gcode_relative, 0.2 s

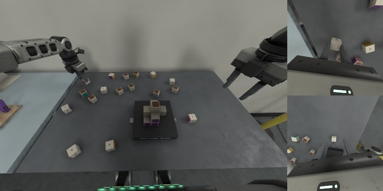R 339 -325 1011, 0 0 -100, -94 -35 0, 51. L 601 354 868, 8 2 -100, -46 -89 -5, 30. Base. Head -2 49. Camera 118 -3 1246, 66 -2 -75, -3 -100 0

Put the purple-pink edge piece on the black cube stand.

T2 G91 G1 X-23.7 Y-30.1 Z31.5 A-0.1 B0.4 C2.5 S20.0
